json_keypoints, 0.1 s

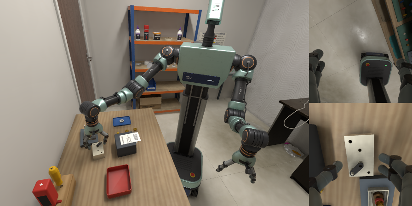R 588 -500 72, 0 0 -100, 62 -79 0, 65, tips 0 -41 145, 12 40 147, -12 40 147. L 551 229 85, 0 0 -100, 0 -100 0, 126, tips 0 75 145, 12 -74 147, -12 -74 147. Base. Camera 1087 -51 724, -83 -21 -52, -28 96 5
{"right": {"points": [588.1, -500.2, 191.5, 562.2, -466.7, 71.5, 614.6, -533.0, 71.5], "thumb": [0.0, -41.4, 145.4], "index": [11.5, 40.2, 146.8], "middle": [-11.5, 40.2, 146.5]}, "left": {"points": [551.5, 229.4, 204.5, 551.2, 156.4, 84.4, 551.3, 302.5, 84.6], "thumb": [0.0, 75.2, 145.4], "index": [11.5, -74.1, 146.5], "middle": [-11.5, -74.1, 146.5]}, "base": [0.0, 0.0, 0.000]}

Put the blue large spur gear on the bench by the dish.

{"right": {"points": [588.9, -500.5, 191.9, 562.6, -466.7, 72.1, 615.2, -533.3, 71.8], "thumb": [0.0, -41.7, 145.4], "index": [11.5, 39.9, 146.9], "middle": [-11.5, 39.9, 146.6]}, "left": {"points": [551.8, 229.5, 204.3, 551.6, 156.5, 84.3, 551.6, 302.6, 84.3]}, "base": [-0.1, 0.0, 0.000]}
